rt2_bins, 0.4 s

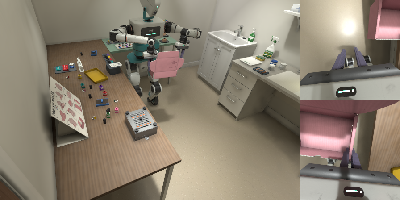R 473 -143 164, 0 0 -100, -12 -99 0, 9. L 443 171 191, 12 -15 -98, 4 -99 16, 36. Base. Camera 1717 -735 953, -69 34 -64, 40 91 5

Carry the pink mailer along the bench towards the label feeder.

0 128 128 128 128 128 128 255 128 127 128 128 128 128 184 133 128 108
